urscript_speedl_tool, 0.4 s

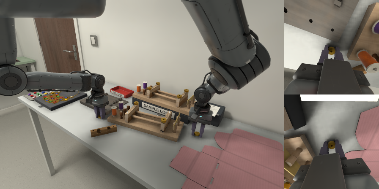R 264 487 621, 0 100 -1, 90 0 -43, 25. L -230 488 770, 0 100 0, 90 0 -43, 23. Base. Camera 503, 0 42 91, 100 -1 0

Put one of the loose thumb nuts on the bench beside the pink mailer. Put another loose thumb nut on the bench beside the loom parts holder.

speedl(in_tool([0.000, 0.000, 0.003, 0.00, 0.00, 0.00]), a=5) # right
rq_move(158) # right
speedl(in_tool([0.000, 0.000, 0.002, 0.00, 0.00, 0.00]), a=5) # left
rq_move(157) # left
set_base([0.000, 0.000, 0.000])
